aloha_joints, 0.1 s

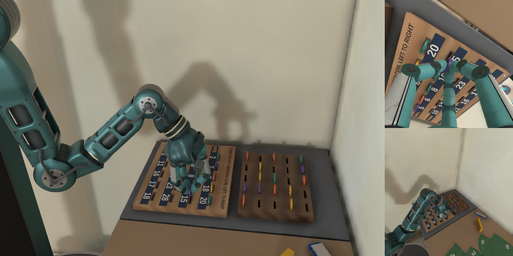R joints -31 4 126 -13 -90 -165, 397 157 56, 2 1 -100, -98 -19 -3, 0, tips 0 -12 152, 6 3 152, -6 3 151. Torso joints 523. Base. Camera 679 -511 628, -32 81 -49, 94 35 -4
[-0.534, 0.067, 2.198, -0.227, -1.572, -2.876, 0.00, 0.000, -0.012, 0.152, 0.006, 0.003, 0.152, -0.006, 0.003, 0.151, 0.523, 0.000, 0.000, 0.000]

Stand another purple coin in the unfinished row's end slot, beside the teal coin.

[-0.536, 0.048, 2.182, -0.229, -1.538, -2.866, 0.01, 0.000, 0.001, 0.144, -0.012, -0.007, 0.139, 0.011, -0.006, 0.139, 0.523, 0.000, 0.000, 0.000]
